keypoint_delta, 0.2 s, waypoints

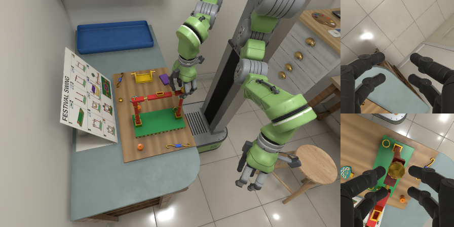R 87 548 475, 0 100 0, 64 0 -77, 32, tips 19 -24 147, 18 24 147, -18 24 147, -18 -23 146. L 275 539 124, -5 94 -34, -42 -33 -85, 36, tips 18 26 147, 18 -26 146, -18 -26 146, -18 26 146. Base. Camera 813, 6 84 54, 100 -8 0

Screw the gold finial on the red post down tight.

R507500496485501479514501519i500500500m500499500r500500500 L500500500498499496502502504t500500500i500499500m500500500r500500500 B500500500
